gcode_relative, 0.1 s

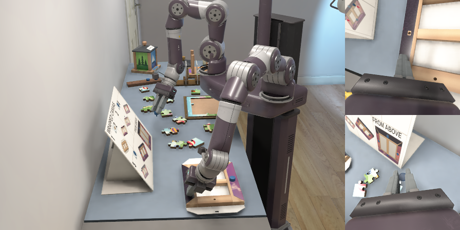R 310 -284 915, 65 16 -75, 24 -97 0, 19. L 505 208 836, 4 -55 -83, -76 52 -38, 0. Base. Camera 1219 1126 1692, -52 -74 -43, -81 59 -3

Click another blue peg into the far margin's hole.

T1 G91 G1 X7.9 Y22.0 Z-0.6 A0.3 B0.0 C2.5 S0.3
T2 G91 G1 X0.0 Y0.0 Z0.0 A0.0 B0.0 C0.0 S0.1
